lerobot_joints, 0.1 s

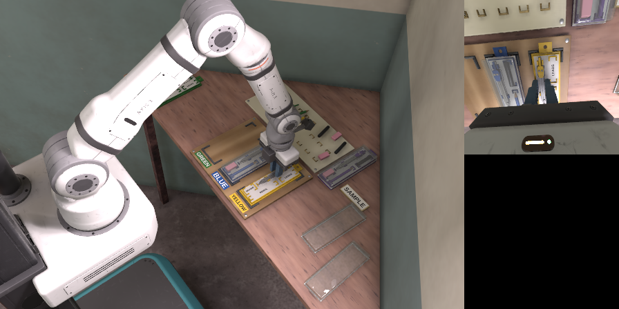R joints 13 46 112 0 22 -11, 533 -108 41, 0 0 -100, -4 -100 0, 13. Torso joints 572. Base. Camera -39 -668 1151, 36 49 -80, 80 -60 0
{"j1.pos": 12.8, "j2.pos": 45.8, "j3.pos": 112.3, "j4.pos": -0.1, "j5.pos": 22.2, "j6.pos": -10.6, "grip.pos": 12, "t1.pos": 572.1, "forward.pos": 0.0, "left.pos": 0.0, "turn_left.pos": 0.0}

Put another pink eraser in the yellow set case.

{"j1.pos": 12.8, "j2.pos": 44.1, "j3.pos": 111.2, "j4.pos": -0.1, "j5.pos": 24.9, "j6.pos": -10.4, "grip.pos": 12, "t1.pos": 572.1, "forward.pos": 0.1, "left.pos": 0.0, "turn_left.pos": 0.0}
